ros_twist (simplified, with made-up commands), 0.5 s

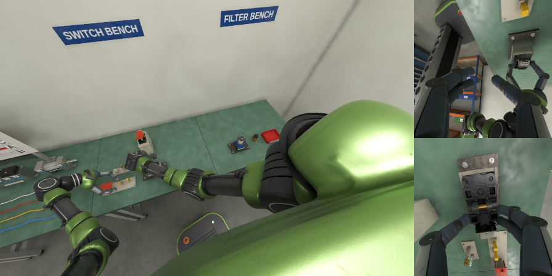R 601 109 893, 2 3 -100, -97 25 -1, 43, tips 0 -29 144, 12 31 146, -12 31 146. L 534 277 987, -38 -60 -71, 84 -54 0, 29, tips 0 24 145, 12 -23 146, -12 -23 146. Base. Camera 97 -34 1732, 49 -29 -82, -51 -86 0

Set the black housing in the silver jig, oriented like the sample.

right_twist: {linear: {x: -0.001, y: -0.002, z: -0.016}, angular: {x: 0.00, y: 0.02, z: 0.00}}
right_gripper: {position: 0.029}
right_thumb: {thumb_x: 0.000, thumb_y: 0.000, thumb_z: 0.000}
right_index: {index_x: 0.000, index_y: 0.000, index_z: 0.000}
right_middle: {middle_x: 0.000, middle_y: 0.000, middle_z: 0.000}
left_twist: {linear: {x: 0.000, y: 0.000, z: 0.000}, angular: {x: 0.00, y: 0.00, z: 0.00}}
left_gripper: {position: 0.030}
left_thumb: {thumb_x: 0.000, thumb_y: 0.000, thumb_z: 0.000}
left_index: {index_x: 0.000, index_y: 0.000, index_z: 0.000}
left_middle: {middle_x: 0.000, middle_y: 0.000, middle_z: 0.000}
cmd_vel: {linear: {x: 0.000, y: 0.000}, angular: {z: 0.000}}
